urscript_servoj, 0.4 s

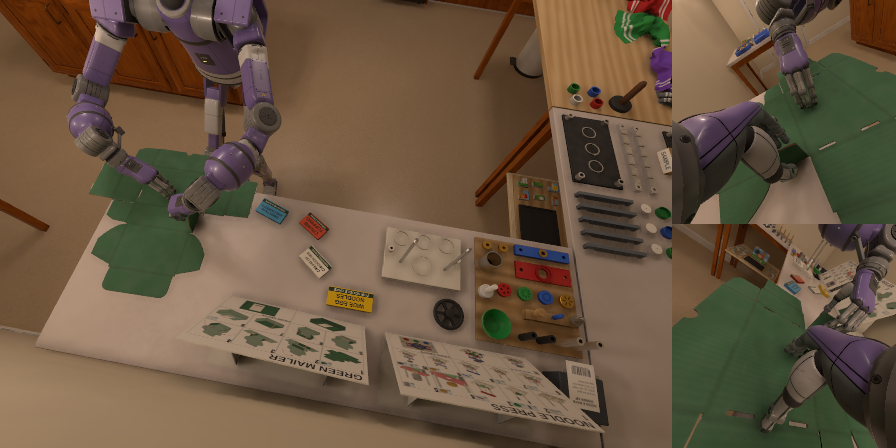R joints 66 31 -41 97 70 -74 -37, 499 -62 834, 2 3 -100, 23 97 4, 96, tips 15 -13 123, 21 105 124, 4 108 125, -13 107 122. L joints 92 25 -52 56 91 -83 -62, 595 113 879, -8 0 -100, -9 100 1, 35, tips 15 -22 124, 21 -72 126, 4 -72 125, -12 -73 122. Torso joints 406. Base. Camera 987 593 1826, -42 -2 -91, -16 99 5
servoj([1.1515, 0.5422, -0.7080, 1.6925, 1.2245, -1.2969, -0.6482]) # right
rq_move(0) # right
set_thumb([0.015, -0.013, 0.123]) # right
set_index([0.021, 0.105, 0.124]) # right
set_middle([0.004, 0.108, 0.125]) # right
set_ring([-0.013, 0.107, 0.122]) # right
servoj([1.6114, 0.4296, -0.9160, 0.9753, 1.5811, -1.4566, -1.0777]) # left
rq_move(162) # left
set_thumb([0.015, -0.022, 0.124]) # left
set_index([0.021, -0.072, 0.126]) # left
set_middle([0.004, -0.072, 0.125]) # left
set_ring([-0.012, -0.073, 0.122]) # left
set_torso([0.406])
set_base([0.000, 0.000, 0.0000])

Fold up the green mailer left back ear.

servoj([1.1399, 0.5327, -0.7234, 1.6565, 1.2121, -1.2880, -0.6658]) # right
rq_move(18) # right
set_thumb([0.015, 0.002, 0.127]) # right
set_index([0.021, 0.106, 0.124]) # right
set_middle([0.002, 0.097, 0.128]) # right
set_ring([-0.012, 0.107, 0.122]) # right
servoj([1.6168, 0.4217, -0.9166, 0.9562, 1.5807, -1.4568, -1.0858]) # left
rq_move(215) # left
set_thumb([0.017, -0.045, 0.122]) # left
set_index([0.022, -0.057, 0.123]) # left
set_middle([0.004, -0.088, 0.126]) # left
set_ring([-0.012, -0.072, 0.122]) # left
